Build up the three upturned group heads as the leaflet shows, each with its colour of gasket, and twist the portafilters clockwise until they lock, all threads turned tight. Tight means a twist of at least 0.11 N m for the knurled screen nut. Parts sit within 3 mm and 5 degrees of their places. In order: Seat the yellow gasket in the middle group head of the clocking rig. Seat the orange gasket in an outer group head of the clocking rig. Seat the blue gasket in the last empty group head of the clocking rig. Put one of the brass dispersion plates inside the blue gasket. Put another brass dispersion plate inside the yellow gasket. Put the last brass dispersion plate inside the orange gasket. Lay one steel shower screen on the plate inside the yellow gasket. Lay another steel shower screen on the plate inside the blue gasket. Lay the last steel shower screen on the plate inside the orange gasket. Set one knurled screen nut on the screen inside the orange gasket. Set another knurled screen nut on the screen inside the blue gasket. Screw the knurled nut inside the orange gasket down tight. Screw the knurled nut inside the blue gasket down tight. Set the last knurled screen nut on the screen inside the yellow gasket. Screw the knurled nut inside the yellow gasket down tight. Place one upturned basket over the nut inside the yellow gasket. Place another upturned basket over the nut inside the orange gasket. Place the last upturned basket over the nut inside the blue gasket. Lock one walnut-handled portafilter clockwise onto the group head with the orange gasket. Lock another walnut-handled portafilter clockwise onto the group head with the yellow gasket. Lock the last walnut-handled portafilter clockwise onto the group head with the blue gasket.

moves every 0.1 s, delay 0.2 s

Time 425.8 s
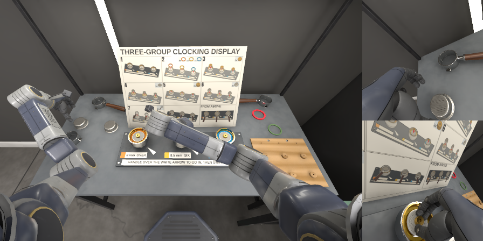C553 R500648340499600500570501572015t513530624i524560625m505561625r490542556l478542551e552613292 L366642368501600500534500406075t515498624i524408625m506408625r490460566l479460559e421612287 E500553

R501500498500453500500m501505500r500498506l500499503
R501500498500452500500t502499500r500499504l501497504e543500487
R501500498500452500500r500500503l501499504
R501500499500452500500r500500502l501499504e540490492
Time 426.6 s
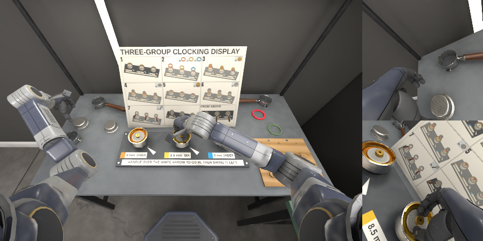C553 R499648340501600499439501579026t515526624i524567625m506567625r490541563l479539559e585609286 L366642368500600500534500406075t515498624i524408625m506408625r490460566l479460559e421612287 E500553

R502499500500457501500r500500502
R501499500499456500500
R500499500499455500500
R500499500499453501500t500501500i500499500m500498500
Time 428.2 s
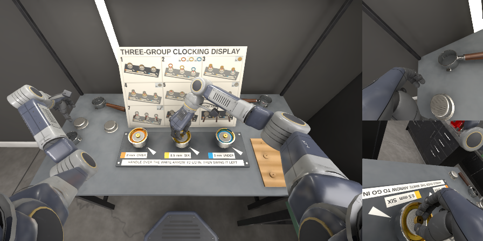C553 R500648340501600500416501445011t515533624i524559625m506558625r490540564l479539557e575591305 L366642368501600500534500406075t515498624i524408625m506408625r490460566l479460559e421612287 E500553

R501500499500546500500t501512497i499492498m500494498e531511476
R501500499501545500500t501513496i499491497m500493497r500500497
R501500499501544500500t502516495i498490497m500492497r500500497l500500498
R501500499500543500500l500500498
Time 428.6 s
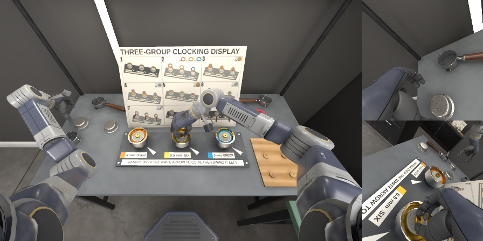C553 R500648340501600500401501510010t515533624i524559626m506558625r490540560l479540554e588596295 L366641368500600500534500406075t515498624i524408625m506408625r490460566l479460559e421612287 E500553

R501500499500543500500r500501497
R500500499500544501500l500501499
R500500499500545500500
R500500499500546500500
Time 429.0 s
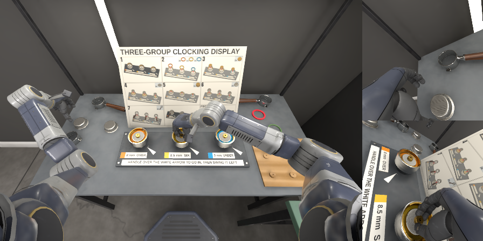C553 R500648340500600500428501569010t515533624i524558626m506558625r490541557l479540552e589603288 L366642368500600500534500406075t515498624i524408625m506408625r490460566l479460559e421612287 E500553

R500500499500548500500r499501499l500501499e466520501
R500500499500549499500
R500500500500550499500
R501500500500550499500e453503514
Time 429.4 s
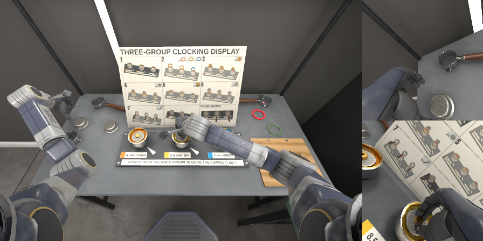C553 R500648340499600499491501600010t514533624i524558626m506558625r490542556l478541551e576612288 L366641368500600500534500406075t515498624i524408625m506408625r490460566l479460559e421612287 E500553

R501500499500549499500
R501500499499549499500
R500499499499546500500e457492511
R500499499500529499500
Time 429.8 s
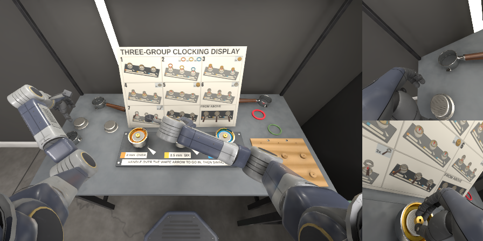C553 R500648340499600500561501579010t514532624i524558626m506558625r490542556l478541551e556613292 L366642368500600500534500406075t515498624i524408625m506408625r490460566l479460559e421612287 E500553

hold
Rt505517494i498492497r500501499
hold
Rt504513496i499494498m500494497r500501500
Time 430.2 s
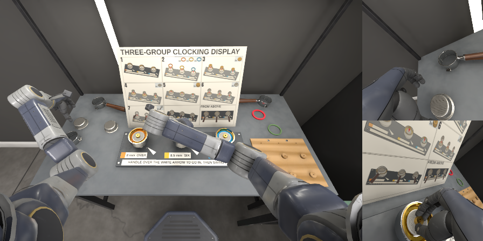C553 R500648340500600500579500561010t513533624i524558626m506558625r490542556l478541551e549612294 L366642368500600500534500406075t515498624i524408625m506408625r490460566l479460559e421612287 E500553

R501499499499499500500t501504499i500498499m500498499r500500501
R501499499499497500500t499499500i500501500m500501500r500499500
R501500499500492500500t499498500i500502500m500502500
R501500499500485500500t499497500i500503500m500503500
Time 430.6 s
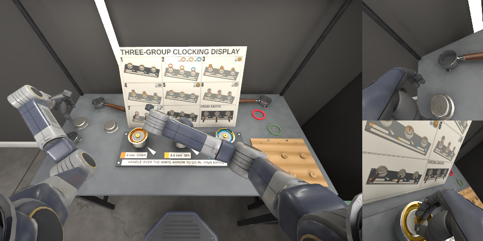C553 R500648340500600500578500563012t514532624i524559626m506559626r490542556l478542551e550612294 L366642368500600500534500406075t515498624i524408625m506408625r490460566l479460559e421612287 E500553

R501500499500471500500t500496500i500504500m500504500
R501500499499458500500t501493500i500507500m500508500r500498503l500499504e539504493
R501499498499453500500t501496500r500499506l500499503
R501499498500452501500t501499500m500504500r500499505l501498506e545499488
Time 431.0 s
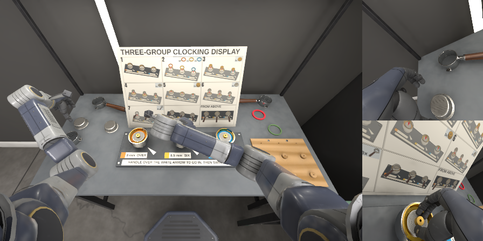C553 R500648340500600499545500589022t513527624i524563626m506564626r490541557l478541551e561613292 L366642368501600500534500406075t515498624i524408625m506408625r490460566l479460559e421612287 E500553

R501500498500452501500t501501500r500500503l500499503
R501500499500452500500i499501500r500500502l500500503e541489492
R501500499500452500500t501501500r500500502l500500502
R501499499500452501500r500500502l501499502
